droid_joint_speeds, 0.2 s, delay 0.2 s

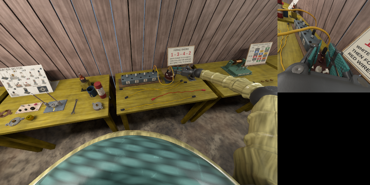R joints 85 42 68 63 14 -49 61, 979 -226 954, 34 92 -21, 94 -33 10, 25. Torso joints 705. Base. Camera 127 11 1549, 63 10 -77, 16 -99 0

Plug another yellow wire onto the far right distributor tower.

[0.44, 0.01, -0.43, 0.11, -0.51, -0.09, 0.14, 0.78, 0.000, 0.000, 0.000, 0.00]
